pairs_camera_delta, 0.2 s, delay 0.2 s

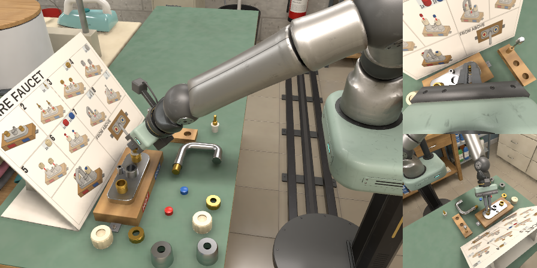R -156 22 847, -55 35 76, 55 -53 64, 6. Camera 644, -1 -78 -62

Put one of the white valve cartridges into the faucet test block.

position x=+1 y=+11 z=+10 rotation rx=-0.9 ry=+1.0 rz=-1.2 grip=-6
